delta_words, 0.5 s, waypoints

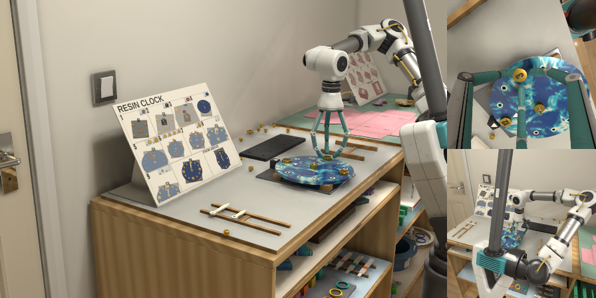R 334 519 1595, 0 100 0, -8 0 -100, 34, tips 0 -24 200, 20 12 199, -20 12 199. Base. Camera 1418, 0 30 95, 100 0 0

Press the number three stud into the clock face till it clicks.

R left 1 down 11 near 19 tipaway 0 open 1t500500500i499500500m500500500 B500500500
